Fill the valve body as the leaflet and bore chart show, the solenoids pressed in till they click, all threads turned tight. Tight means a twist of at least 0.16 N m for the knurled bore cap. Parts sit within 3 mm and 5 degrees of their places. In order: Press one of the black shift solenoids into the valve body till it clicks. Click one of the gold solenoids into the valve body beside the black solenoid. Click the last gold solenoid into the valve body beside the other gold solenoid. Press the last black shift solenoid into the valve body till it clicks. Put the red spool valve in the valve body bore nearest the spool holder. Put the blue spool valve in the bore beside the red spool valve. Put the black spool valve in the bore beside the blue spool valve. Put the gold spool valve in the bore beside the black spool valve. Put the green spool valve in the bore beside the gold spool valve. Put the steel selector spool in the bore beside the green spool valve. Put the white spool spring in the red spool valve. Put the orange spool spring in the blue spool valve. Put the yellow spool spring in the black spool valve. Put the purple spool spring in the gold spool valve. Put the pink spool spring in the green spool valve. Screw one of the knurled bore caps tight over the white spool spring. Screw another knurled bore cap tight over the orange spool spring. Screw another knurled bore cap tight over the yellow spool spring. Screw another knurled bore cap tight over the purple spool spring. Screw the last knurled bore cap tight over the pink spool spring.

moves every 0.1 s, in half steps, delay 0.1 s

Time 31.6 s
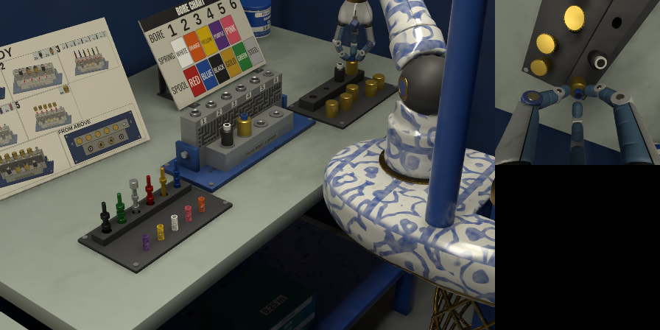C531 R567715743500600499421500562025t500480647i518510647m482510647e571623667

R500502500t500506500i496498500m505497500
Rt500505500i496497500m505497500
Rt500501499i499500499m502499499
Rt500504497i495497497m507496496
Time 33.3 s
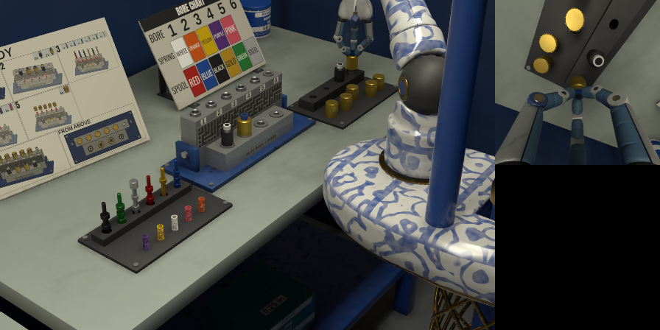C531 R567710743500600500421500561012t500487646i514508646m489506647e571622666

R488432482i491494495m509495495
R478434468t500508496i490494494m510494494
R466448452t500509496i489493494m511494494
R456462438t500510495i488492493m512493493
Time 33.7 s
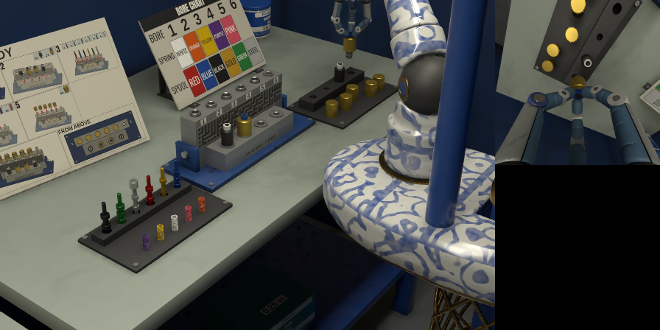C531 R562695736500600500421500561011t500487646i513508646m489506646e569610657

R450474428498502500500
R446486422
R442496420
R440500418
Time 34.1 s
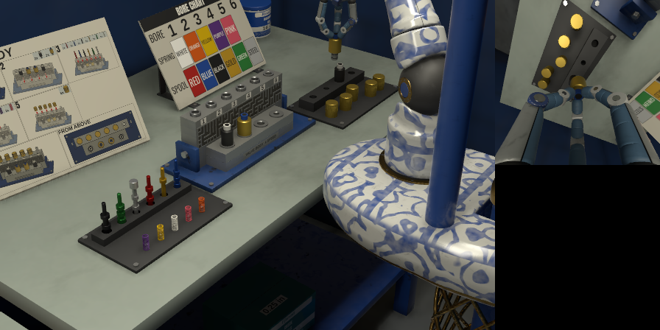C531 R550691719500600500421500562011t500488646i513508646m489506646e565599644

R438502416
R438504414
R438506412
R438506414
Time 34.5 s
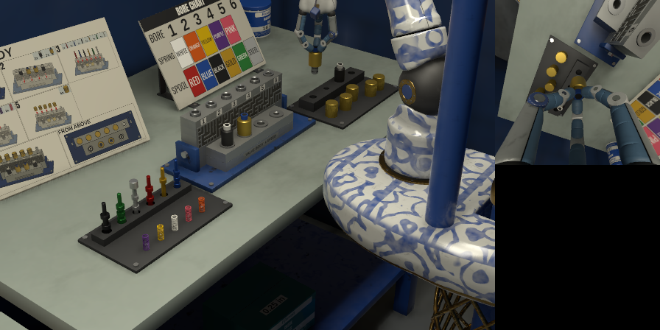C531 R538692703500600500421500562011t500488646i513508646m489506646e563593635

R436506414
R438506416
R438506414
R438504414
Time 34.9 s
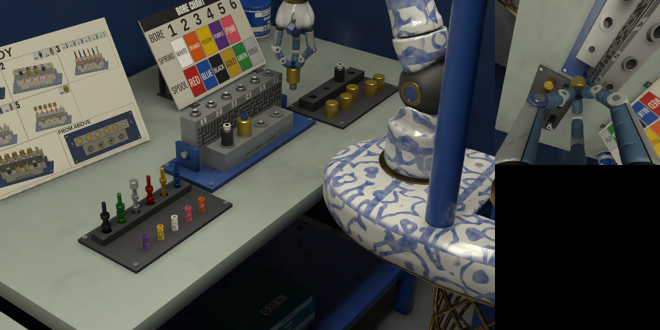C531 R523694681501600500421500562011t500488646i513508646m489506646e560588622

R436504414498500500500
R440506418
R450512430
R462516448e480502484
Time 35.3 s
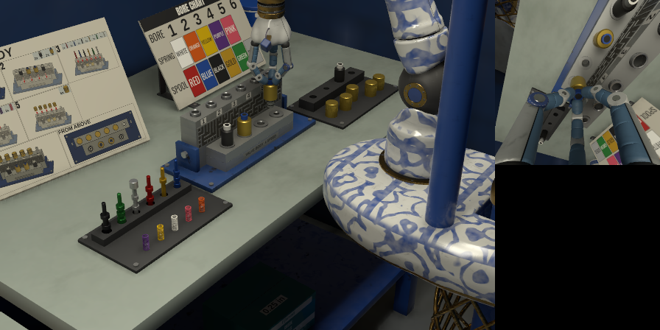C531 R511695665501600500421501562011t500488646i513508646m489506646e558587617

R478518470498500500500
R492516490
R500510500
hold
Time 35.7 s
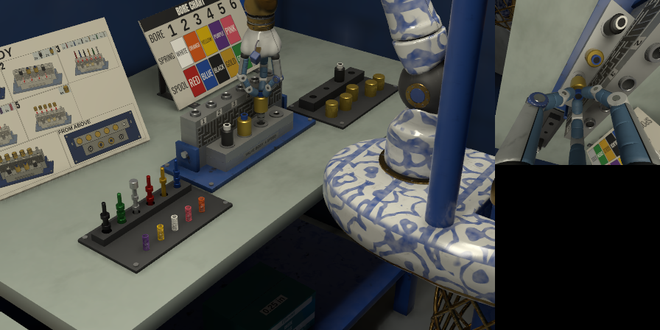C531 R507699659501600499421502562011t500488646i513508646m489506646e555588615

hold
hold
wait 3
R500502502
R500506504
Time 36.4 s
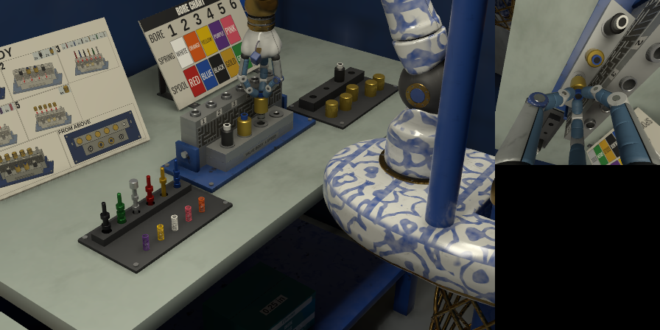C531 R507700659501600499421501562011t500488646i513508646m489506646e555588615

R500508504502500500500
R500508502
R500508500
R500510500
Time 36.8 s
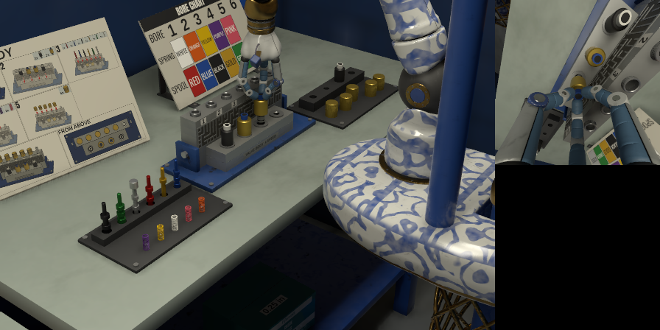C531 R507702660501600500421501562011t500488646i513508646m489506646e554588616

R500510500
R500508500
R500508500
R500508500
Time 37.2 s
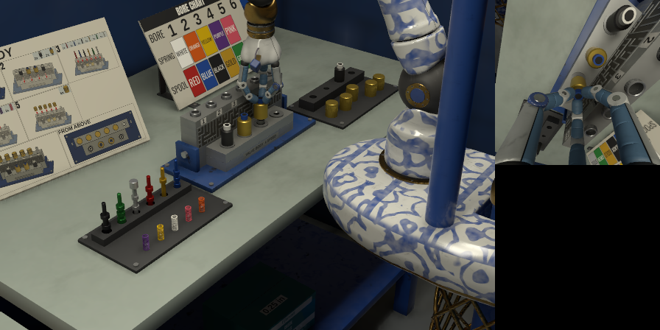C531 R507704660501600500421501562011t500488646i513508646m489506646e552589617

R500508500
R502510500t501511495i488491493m511493494
R502510500
R500508500
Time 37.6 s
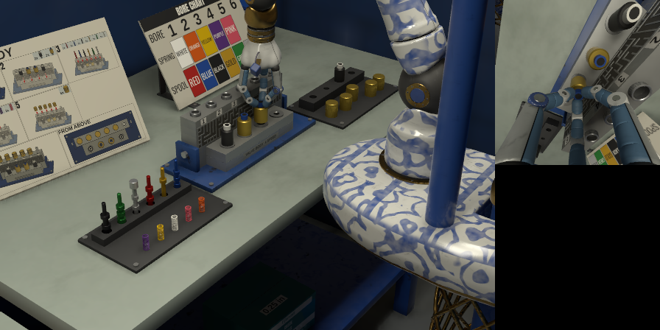C531 R507706660501600500421501562011t500488646i513508646m489506646e552590617

R500508500
R500508500
R500498500
hold
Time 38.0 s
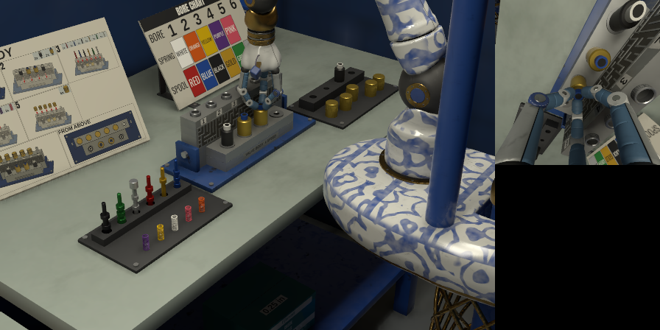C531 R507707660501600500421501562011t500488646i513507646m489506646e551590618

hold
hold
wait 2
R500504500
R500510500
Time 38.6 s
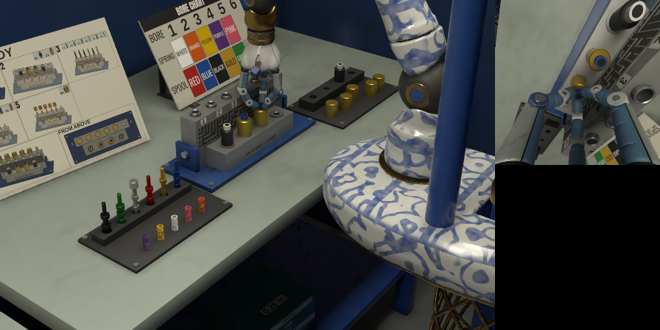C531 R507707660501600500421501562010t500488646i513507646m489506646e551590618

R500514500
R500516500
R500518500t500510495i487493493m512493492
hold
hold
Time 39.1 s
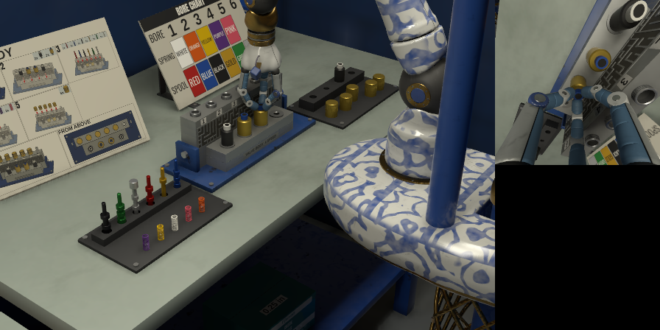C531 R507708660501600500421501562010t500488646i513507645m490506645e551590618

hold
R500510502
R500504502
R500500502
R500496500
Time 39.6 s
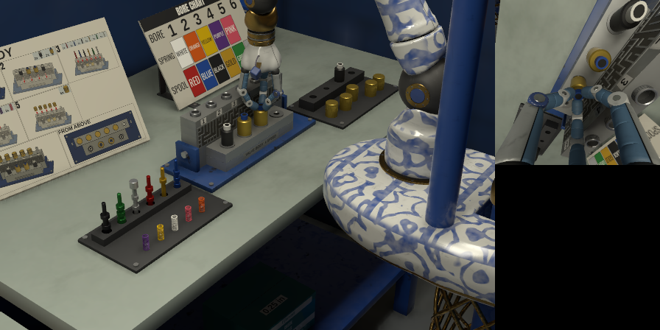C531 R507708660501600500421501562010t500488646i513508646m490506645e551590618

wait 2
Rt500507496i490494495m509495495
Rt500503499i497498499m503498499
Rt500499500i501500500m499500500
Rt500499500i501501500m499501500
Rt500498499i501501499m499501499
Rt500498499i502501499m498501499
Rt500497500i503502500m497502500
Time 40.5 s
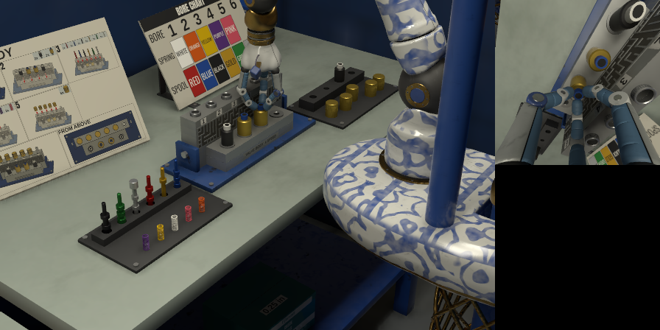C531 R507707660501600500421501562015t500485646i515509646m488507646e551590618

Rt500497500i502501500m497502500
R500498500t500497501i501501501m497502501
R500482500i500500501
R500464500m498501501
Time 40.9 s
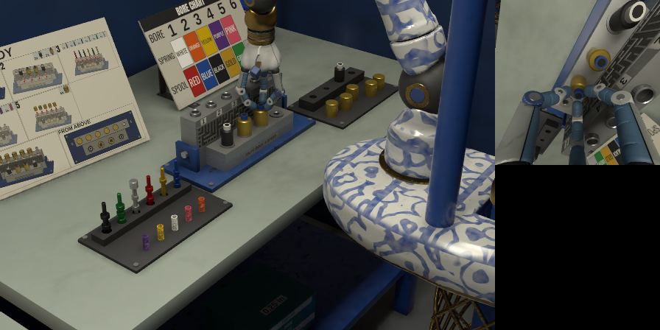C531 R507707660501600500421501562021t500482646i517510646m485509646e551590618

R502450500t500499500
R502442500t500498500i501500500m498501500
R504438504
R508438512
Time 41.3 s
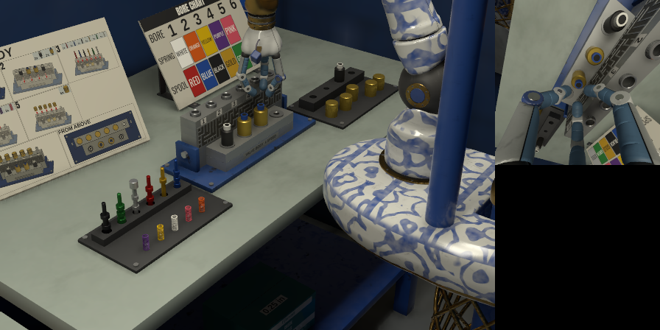C531 R507695660501600500421501562024t500480647i518510647m483510646e558586613

R520448528
R534460546
R544478560
R550496568
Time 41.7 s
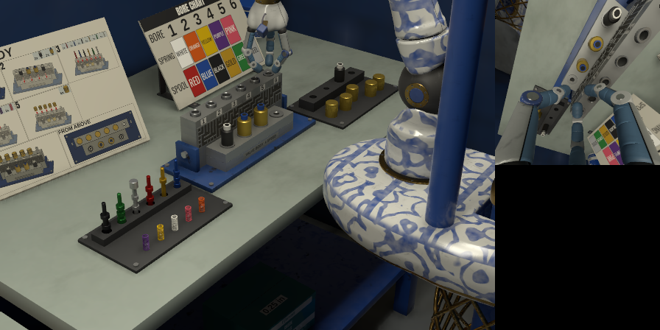C531 R513684668501600500421501562026t500479647i518510647m482510646e562585614

R552510572
R554518576
R554524578
R556530578
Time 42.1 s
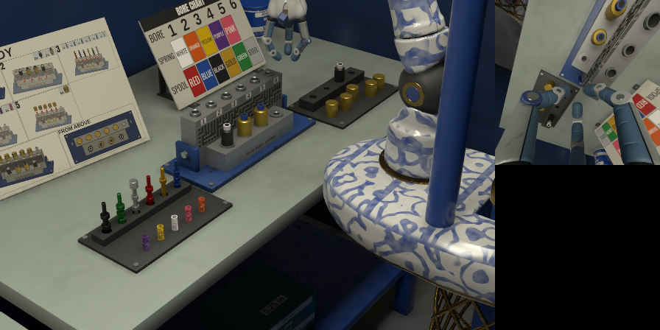C531 R524687684501600499421501562026t500479647i518510647m482510646e561588623

R556530578
R558530578
R558530578
R556530578
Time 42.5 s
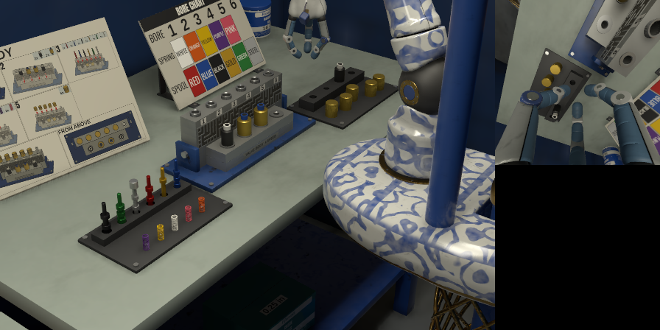C531 R535693700501600499421501562026t500479647i518510647m482510646e560592632

R554530578
R554530576
R556530576
R552530572
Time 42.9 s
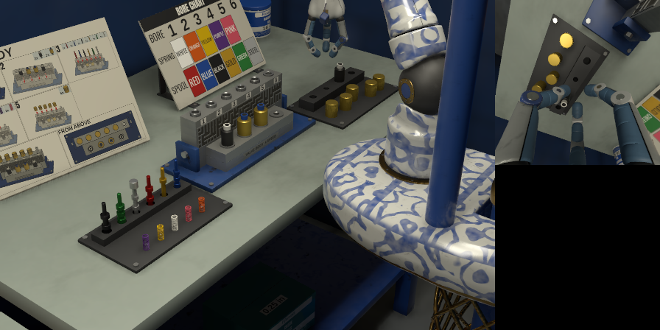C531 R549701719501600499421501562026t500479647i518510647m482510646e563604649

R542530560
R530530542
R516524522
R504518506
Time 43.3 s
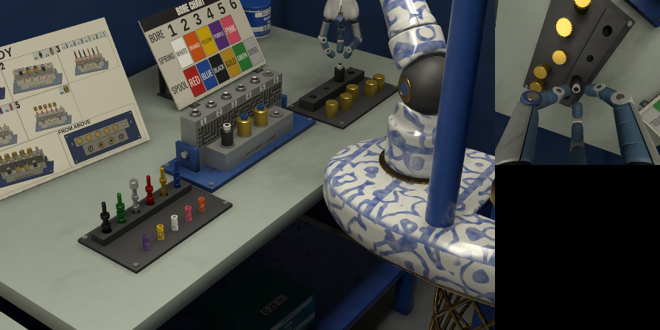C531 R557707730500600499421501562026t500479647i518510647m482510646e565610656

R500510500
R500502500500500500500
hold
hold
